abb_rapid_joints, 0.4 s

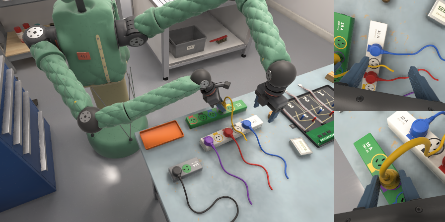R joints 75 -21 -75 79 -120 72 19, 574 595 74, 14 58 -80, 97 -23 0, 36. L joints -25 122 14 90 -66 79 -70, 723 691 178, -3 9 -100, 98 21 -1, 76. Torso joints 481. Camera 1179 189 844, -63 14 -77, 22 98 0
T_ROB_R: MoveAbsJ [75.4,-21.0,-75.0,79.2,-120.3,71.8,19.4], vmax, fine, tool0;
T_ROB_R: g_MoveTo 36.3;
T_ROB_L: MoveAbsJ [-24.7,122.4,14.0,89.7,-65.6,79.3,-69.5], vmax, fine, tool0;
T_ROB_L: g_MoveTo 75.7;
Set_torso [481.4];

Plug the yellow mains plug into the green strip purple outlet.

T_ROB_R: MoveAbsJ [75.0,-20.9,-75.3,79.2,-120.5,71.5,19.3], vmax, fine, tool0;
T_ROB_R: g_MoveTo 0.0;
